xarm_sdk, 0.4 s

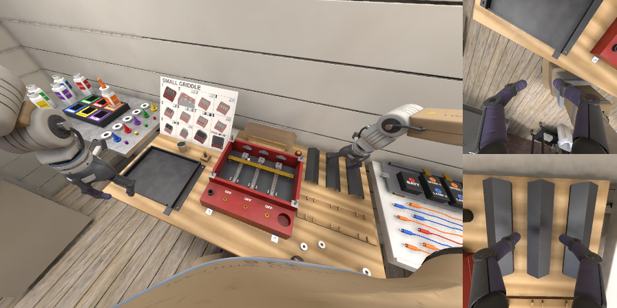R 416 -546 897, 21 -13 -97, -51 -86 0, 66, tips 0 -41 146, 0 41 147. L 326 270 1054, 0 0 -100, 0 -100 0, 44, tips 0 31 146, 0 -30 147. Base. Camera 93 -13 1457, 63 -10 -77, -15 -99 0
right.set_servo_cartesian([416.1, -546.5, 896.8, 179.9, -14.5, -30.7])
right.set_gripper_position(442)
right.move_thumb(0.0, -41.4, 146.1)
right.move_index(0.0, 40.8, 146.5)
left.set_servo_cartesian([325.8, 269.9, 1054.1, -179.9, 0.1, 0.0])
left.set_gripper_position(299)
left.move_thumb(0.0, 31.0, 145.9)
left.move_index(0.0, -29.9, 146.6)
base.move(0.0, 0.0, 0.0)

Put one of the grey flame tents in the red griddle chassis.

right.set_servo_cartesian([416.2, -546.1, 877.8, 180.1, -14.9, -30.2])
right.set_gripper_position(443)
right.move_thumb(0.0, -41.8, 146.0)
right.move_index(0.0, 41.1, 146.6)
left.set_servo_cartesian([325.9, 269.8, 1054.2, -179.9, 0.1, 0.0])
left.set_gripper_position(298)
left.move_thumb(0.0, 30.7, 146.0)
left.move_index(0.0, -30.9, 146.3)
